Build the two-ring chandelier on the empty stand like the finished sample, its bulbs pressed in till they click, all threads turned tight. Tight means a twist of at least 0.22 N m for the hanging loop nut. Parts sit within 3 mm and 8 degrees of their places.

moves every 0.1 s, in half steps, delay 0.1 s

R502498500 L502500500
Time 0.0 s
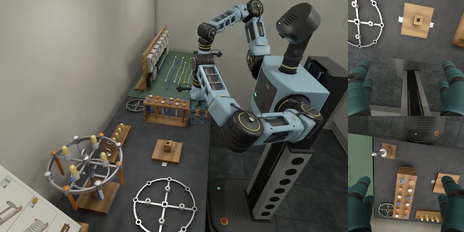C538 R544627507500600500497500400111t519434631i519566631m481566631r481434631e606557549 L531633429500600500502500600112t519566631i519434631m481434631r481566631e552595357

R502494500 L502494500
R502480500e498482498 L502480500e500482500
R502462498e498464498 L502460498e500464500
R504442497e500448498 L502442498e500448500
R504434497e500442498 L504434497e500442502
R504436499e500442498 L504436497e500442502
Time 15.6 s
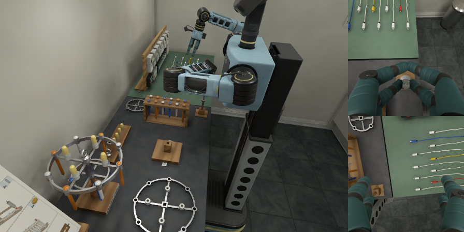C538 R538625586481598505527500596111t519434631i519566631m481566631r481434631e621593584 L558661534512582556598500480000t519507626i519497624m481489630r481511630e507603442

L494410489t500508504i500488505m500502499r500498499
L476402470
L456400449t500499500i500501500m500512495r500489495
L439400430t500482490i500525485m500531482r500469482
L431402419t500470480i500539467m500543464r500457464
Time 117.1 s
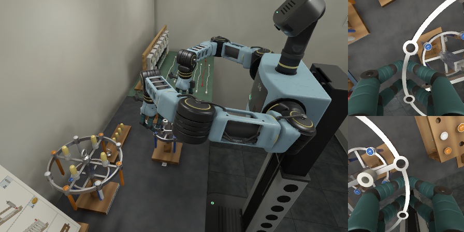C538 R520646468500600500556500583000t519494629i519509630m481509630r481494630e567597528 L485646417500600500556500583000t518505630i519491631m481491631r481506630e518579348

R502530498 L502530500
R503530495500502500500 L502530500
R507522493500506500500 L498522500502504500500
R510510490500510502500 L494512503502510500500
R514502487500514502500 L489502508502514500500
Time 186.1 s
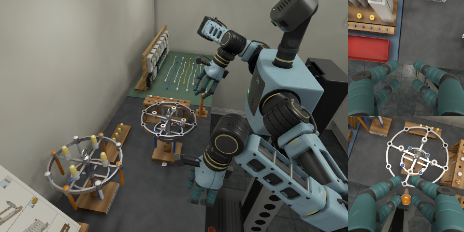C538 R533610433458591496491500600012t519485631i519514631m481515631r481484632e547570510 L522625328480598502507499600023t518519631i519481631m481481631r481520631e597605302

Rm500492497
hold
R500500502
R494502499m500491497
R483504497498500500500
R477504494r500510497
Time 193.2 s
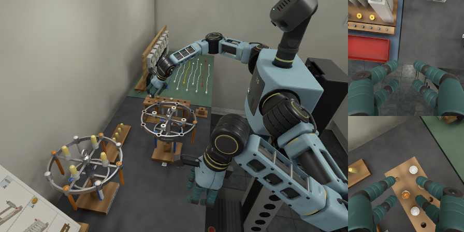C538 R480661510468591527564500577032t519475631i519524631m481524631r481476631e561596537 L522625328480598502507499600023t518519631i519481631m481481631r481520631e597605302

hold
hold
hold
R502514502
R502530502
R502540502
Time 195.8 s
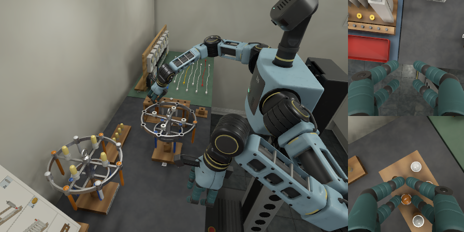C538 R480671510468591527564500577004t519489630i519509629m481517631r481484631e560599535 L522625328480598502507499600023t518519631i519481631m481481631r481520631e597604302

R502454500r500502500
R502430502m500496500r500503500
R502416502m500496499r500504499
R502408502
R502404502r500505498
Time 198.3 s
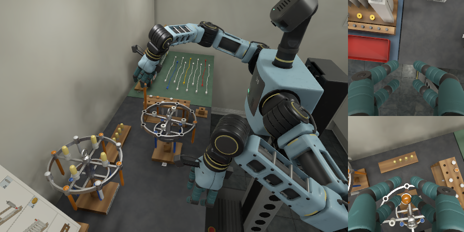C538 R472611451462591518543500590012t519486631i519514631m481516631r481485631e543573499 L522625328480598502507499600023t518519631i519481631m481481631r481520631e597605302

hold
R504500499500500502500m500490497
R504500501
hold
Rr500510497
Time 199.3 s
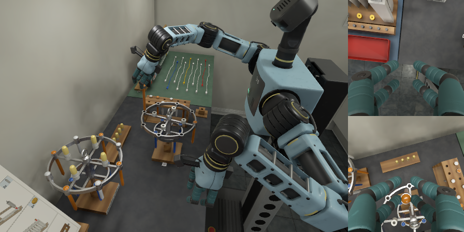C538 R471611450461590518542500591012t519486631i519514631m481515631r481484632e542573497 L522625328480598502507499600023t518519631i519481631m481481631r481520631e597605302

R496514523
R498522514m500489496
R501532506
R503540504r500512496
R505558503
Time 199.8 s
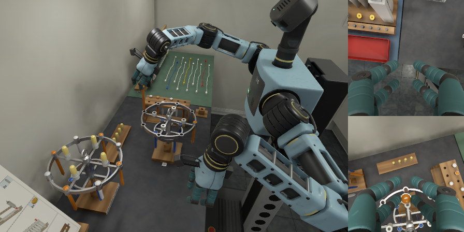C538 R470615453462590520542498591012t519486631i519514631m481515631r481484632e542575499 L522625328480598502507499600023t518519631i519481631m481481631r481520631e597605302

R505576503r500512495
R502592502m500488495
R502600502
R502604502r500512495
R504602501
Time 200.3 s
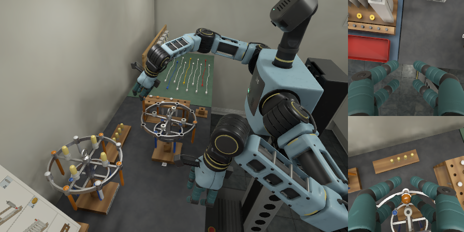C538 R470631453462590520542498591012t519486631i519514631m481515631r481485631e541581501 L522625328480598502507499600023t518519631i519481631m481481631r481520631e597605302

R504586501
R504566501
R504540501r500513495
hold
Rm500487495
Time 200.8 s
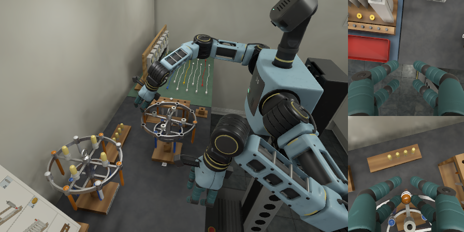C538 R470645453462590520542498591012t519486631i519514631m481515631r481485631e540588501 L522625328480598502507499600023t518519631i519481631m481481631r481520631e597605302

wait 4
R503498504
Rr500514495
Rm500486494
hold
hold
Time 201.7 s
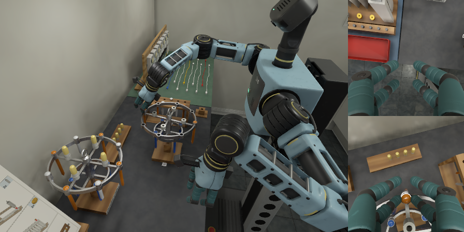C538 R470646454462590520542498591012t519486631i519514631m481515631r481485631e541589501 L522625328480598502507499600023t518519631i519481631m481481631r481520631e597605302

hold
Rt500490500i500510500m500497496r500503496
Rm500499496r500502496
Rm500500497r500500497
Rm500501498r500499498
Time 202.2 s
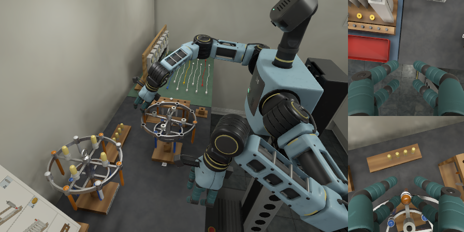C538 R470646454462590520542498591028t519477631i519522631m481516629r481484629e541589501 L522625328480598502507499600023t518519631i519481631m481481631r481520631e597605302

Rm500502499r500498499
Rm500503500r500497500
R505486503m500505502r500495502
R505462505m500506503r500494503
R515448528
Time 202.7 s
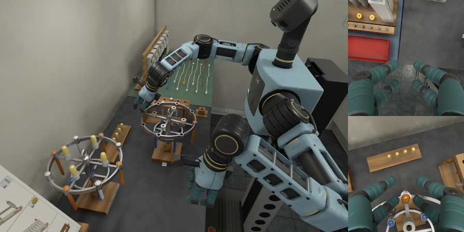C538 R470645454462590520542498591032t519476631i519524631m481520629r481480629e541589502 L522625328480598502507499600023t518519631i519481631m481481631r481520631e597605302

R534454565
R552472600
R567490624498500500500r500499500
R573506635
R573518637
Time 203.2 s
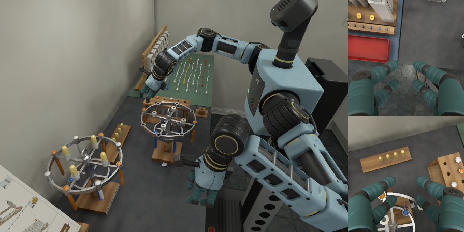C538 R477638468461590519542499591032t519476631i519524631m481524631r481476631e546585515 L522625328480598502507499600023t518519631i519481631m481481631r481520631e597605302

R572532633
R570546630
R569560628e595520589
R567570626498500498500
R566574622
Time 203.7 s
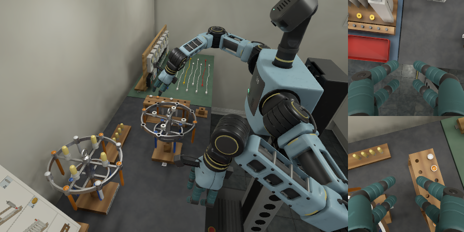C538 R490646494461590519542499591032t519476631i519524631m481524631r481476631e562588537 L522625328481598502507499600023t518519631i519481631m481481631r481520631e597605302

R565574616
R557568604
R547556585
R533538559
R520522533
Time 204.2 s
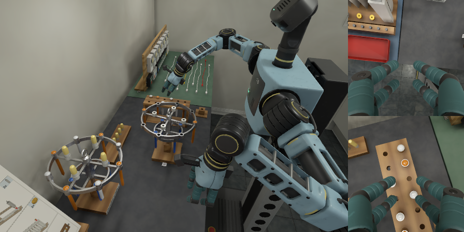C538 R501659514461590517542500591032t519476631i519524631m481524631r481476631e581593549 L522625329480598502507499600023t518519631i519481631m481481631r481520631e597605302

hold
R505502505
hold
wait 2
R502516500
R502532500500502500500
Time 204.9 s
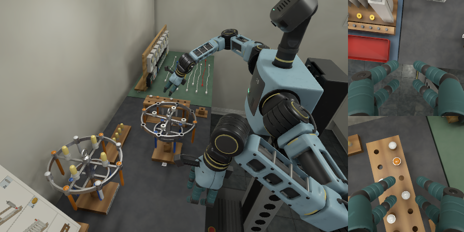C538 R503661517461591518542500591032t519476631i519524631m481524631r481476631e585594550 L522625328480598502507499600023t518519631i519481631m481481631r481520631e596605302

R502542500
R502542500
R502538500
R504534499
R504524499
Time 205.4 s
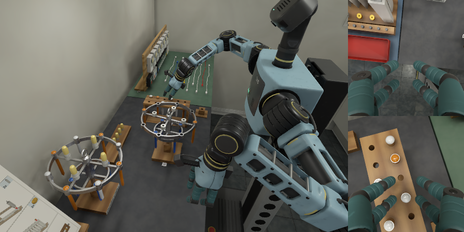C538 R502668517462591518542500591032t519476631i519524631m481524631r481476631e583596550 L522625328480598502507499600023t518519631i519481631m481481631r481520631e596605302

hold
hold
Rt500505500i500494500m500496500r500506500
Ri500490500r500510500
Rt500505500i500495500m500496500r500505500
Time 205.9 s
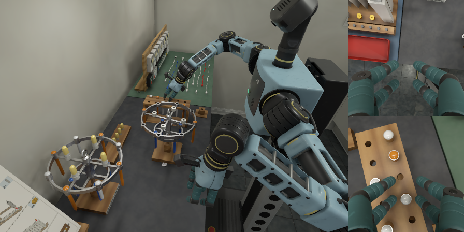C538 R503671517462591518542500591030t519477631i519523631m481523631r481476631e583597550 L522625328480598502507499600023t518519631i519481631m481481631r481520631e597605302

Rt500505500i500495500m500496500r500505500
Rt500505500i500497500m500496500r500503500
Rm500496500
Rt500501500m500499500
Rt500504499i500494498m500494498r500507498
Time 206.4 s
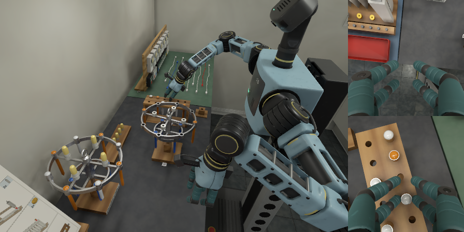C538 R503671517462591518542500591014t519485631i519515631m481517631r481484631e583597550 L522625328480598502507499600023t518519631i519481631m481481631r481520631e597605302

Rt500507497i500489496m500489496r500512495
Rt500507497i500488495m500488495r500513495
R500494502t500497501i500504501m500498500r500500501
R500474502i500508503m500498501r500500501
R502450500m500497501e507482503
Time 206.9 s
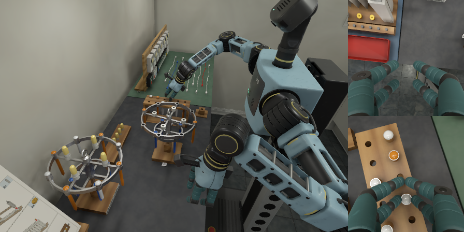C538 R503671517462591518542500591003t519489630i519508629m481517631r481484631e583597550 L522625328480598502507499600023t518519631i519481631m481481631r481520631e596605302

R502426500e509474505
R502414500e511472506
R502406500m500496499r500503499e511472502
R500402498
R492402487r500504498
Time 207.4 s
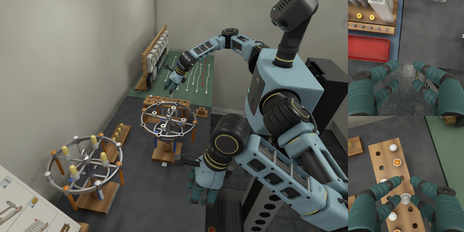C538 R503656517461590518542500591012t519485631i519514631m481516632r481483632e585593551 L522625328480598502507499600023t518519631i519481631m481481631r481520631e597605302

R481402473
R464408445r500505498
R451414419m500496498
R449420397m500495498
R455426382r500505498e402460438
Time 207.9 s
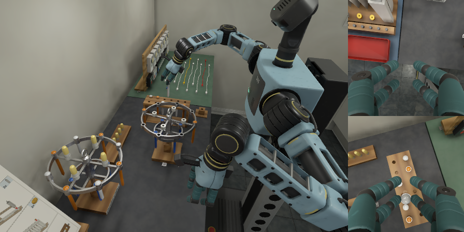C538 R497638509462591518542500591012t519485631i519514631m481516632r481484631e579587548 L522625329480598502507499600023t518519631i519481631m481481631r481520631e597605302

R466432374e409456433
R479438368m500495498r500506498
R489442366
R495448369
R498456387m500494498r500507498
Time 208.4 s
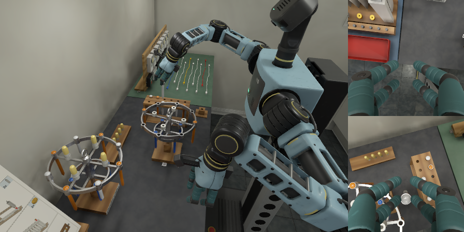C538 R491626484462591518543500590012t519485631i519514631m481516631r481484631e561579535 L522625328480598502507499600023t518519631i519481631m481481631r481520631e597605302

R500466411
R502478445
hold
Rr500507498
hold
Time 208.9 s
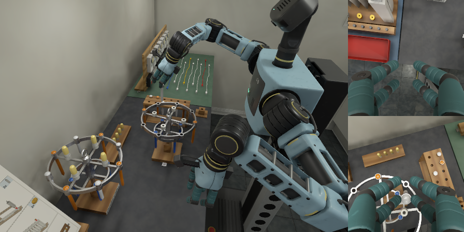C538 R490621469462591518543500590012t519485631i519514631m481516631r481484631e553576524 L522625328480598502507499600023t518519631i519481631m481481631r481520631e597605302

Rm500493497r500508498
hold
R500500502
R493502505
R484502511502500500500
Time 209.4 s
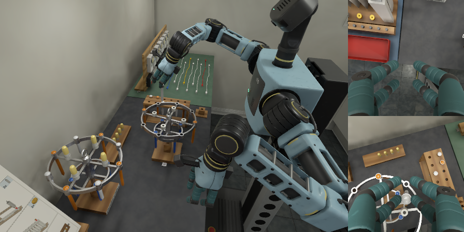C538 R490621469462591518542500591012t519485631i519514631m481516631r481485632e553576524 L522625328480598502507499600023t518519631i519481631m481481631r481520631e597605302

R478504514m500492497
R476506514r500508497
R482514511502500500500r500509497
R491522508m500492498
R499530504
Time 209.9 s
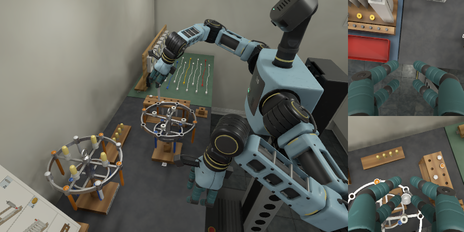C538 R486622471462591519542498591012t519485631i519514631m481515631r481485632e552576523 L522625328480598502507499600023t518519631i519481631m481481631r481520631e597605302

R502536502m500491498
R502554502
R502570502r500509497
R502586502
R503592504
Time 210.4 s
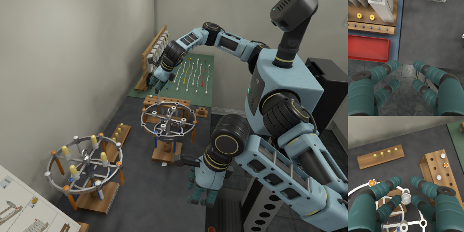C538 R486632471462591520542498591012t519485631i519514631m481516632r481485631e551580523 L522625328480598502507499600023t518519631i519481631m481481631r481520631e597605302

R502580502m500490496
R502562502
R504538501r500510496
R504520501m500490496
hold
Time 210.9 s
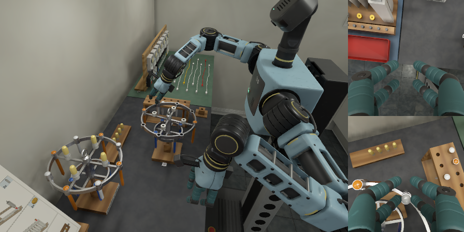C538 R486645471462591520543498590012t519485631i519514631m481515631r481485632e550586523 L522625328480598502507499600023t518519631i519481631m481481631r481520631e597605302

hold
hold
Rt500494500i500507500m500496496r500504496
Rt500490500i500510500m500501497r500499497
Ri500509500m500503497r500497497
Rm500504499r500496499
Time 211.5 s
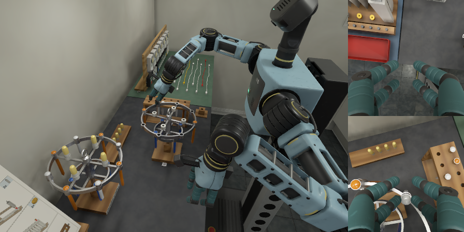C538 R486646471462590520542498591022t519480631i519519631m481516630r481484630e550587523 L522625328480598502507499600023t518519631i519481631m481481631r481520631e597605302

Rm500505500r500495500
Rm500506502r500494502
R502496502
R502478502e502484500
R503460508500498502500m500502501r500498501
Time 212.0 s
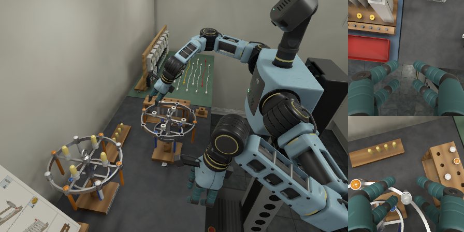C538 R486646471462590520542498591032t519475631i519524631m481523630r481477630e550587523 L522625328480598502507499600023t518519631i519481631m481481631r481520631e597605302

R506456535500492502500
R512466569498486500500
R515496599498480500500
R516524615498478500500
R517552617498476500500
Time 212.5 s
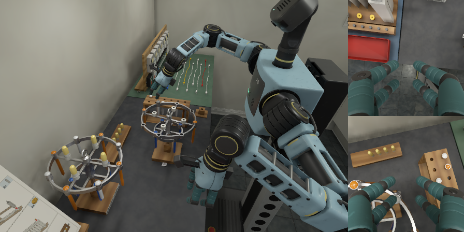C538 R487640479461590517537499593032t519475631i519524631m481524631r481476631e556584530 L522625328480598503507499600023t518519631i519481631m481481631r481520631e597605302

R515570609498478500500
R515582599498478500500
R516586589500480500500
R513578575500484500500
R510564559500488500500
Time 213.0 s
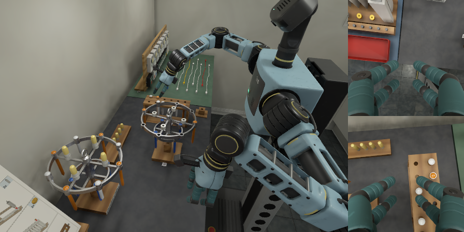C538 R489653500459591509522500597032t519475631i519524631m481524631r481476631e570591543 L522625328480598502507499600023t518519631i519481631m481481631r481520631e597605302

R509540537
hold
R503506508
hold
hold
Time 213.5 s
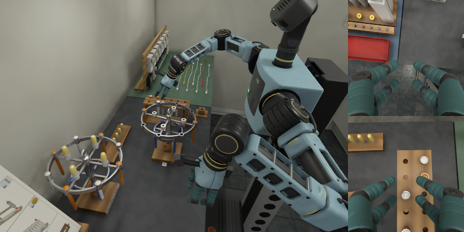C538 R490661507458591507517500599032t519475631i519524631m481524631r481476631e574594546 L522625328480598502507499600023t518519631i519481631m481481631r481520631e597605302

hold
hold
R502500500
R502500498
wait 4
R502514500500498500500
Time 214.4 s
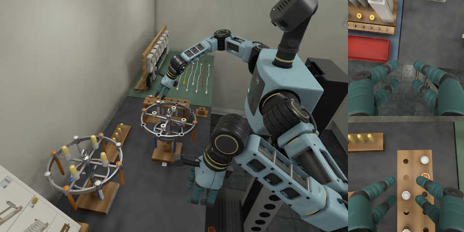C538 R490661507458591507517500598032t519475631i519524631m481524631r481476631e574594546 L522625328480598502507499600023t518519631i519481631m481481631r481520631e597605302

R502530500e491502495
R502542500
R502542502
R504538501
R504534501
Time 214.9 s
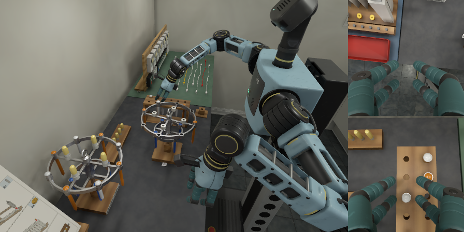C538 R490667507458591507516500599032t519475631i519524631m481524631r481476631e573595545 L522625328480598502507499600023t518519631i519481631m481481631r481520631e597605302

R504524499
R502514500
hold
Rt500506500i500494500m500494500r500506500
Rt500501500i500498500m500498500r500502500
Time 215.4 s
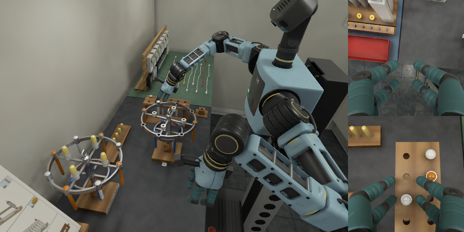C538 R490671507458591507516500599032t519476631i519524631m481524631r481476631e572596544 L522625328480598502507499600023t518519631i519481631m481481631r481520631e597605302

Rt500505499i500492498m500492498r500508498
Rt500508497i500488496m500487496r500512496
Rt500509498i500487496m500487496r500513496
Ri500490497m500490497r500510497
Rt500503499m500491497
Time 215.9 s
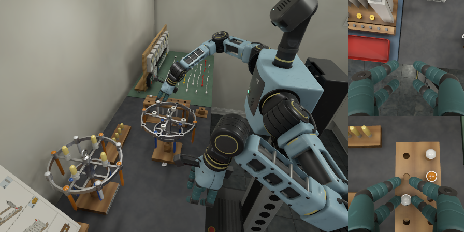C538 R490671507458591507516500599008t519486629i519511628m481516629r481484629e572596544 L522625328480598502507499600023t518519631i519481631m481481631r481520631e597605302

hold
Rt500501500i500499500r500509497
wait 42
R502498502
R502492502
R502472502
R502448500
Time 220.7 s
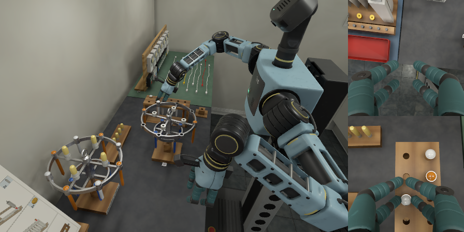C538 R490671507458591507516500599002t519488629i519507627m481516629r481484629e572596545 L522625328480598502507499600023t518519631i519481631m481481631r481520631e597605302

R502424500
R502410500
R502404502
R502400500
R505396485
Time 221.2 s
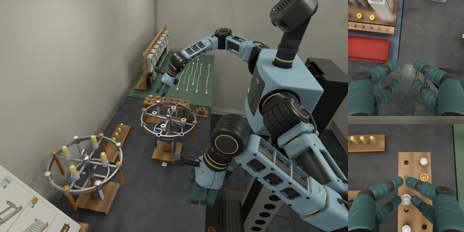C538 R490656507458590507516500599002t519488629i519507627m481516629r481484629e575592546 L522625328480598502507499600023t518519631i519481631m481481631r481520631e597605302

R512392465
R520392440e483456487
R528394416
R531396399
R534400391
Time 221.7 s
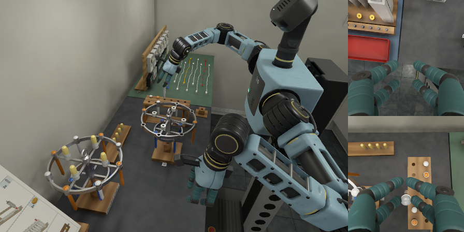C538 R493635497458590507516500599002t519488629i519507627m481516629r481484629e574585545 L522625329480598502507499600023t518519631i519481631m481481631r481520631e597605302

R536410382
R539422375
R542440367
R545456362e436454424
R544474358
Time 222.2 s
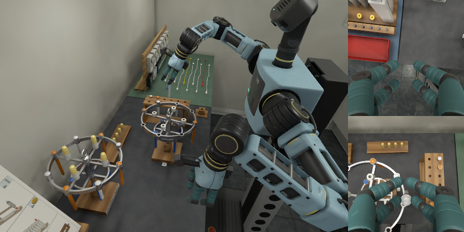C538 R500620474458590507517500599002t519488629i519507627m481516629r481484629e564576536 L522625328480598502507499600023t518519631i519481631m481481631r481520631e597605302

R546488356
R545498354
R548502356
R546506356
R546508356
